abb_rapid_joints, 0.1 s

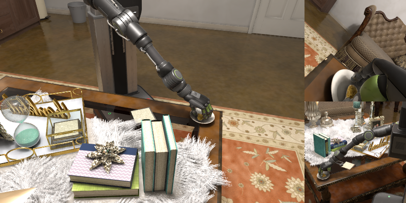R joints 77 -9 24 31 45 -10 -88, 630 94 563, 16 13 -98, 75 63 21, 39, tips 17 21 113, 25 75 114, 7 78 115, -11 72 111, -28 72 99. Torso joints 600. Camera 1198 -518 1221, -68 42 -60, 51 86 2
MoveAbsJ [77.1,-8.9,24.1,31.1,45.3,-10.3,-88.3], vmax, fine, tool0;
g_MoveTo 39.3;
Set_thumb [17.1,20.6,113.5];
Set_index [25.0,74.6,113.9];
Set_middle [6.5,77.6,114.9];
Set_ring [-11.4,71.5,111.4];
Set_little [-28.1,71.5,99.4];
Set_torso [600.3];

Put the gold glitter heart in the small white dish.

g_MoveTo 38.1;
Set_thumb [16.7,22.0,113.3];
Set_index [25.3,76.1,113.9];
Set_middle [6.5,77.7,114.9];
Set_ring [-11.4,76.1,111.5];
Set_little [-28.1,76.5,98.4];
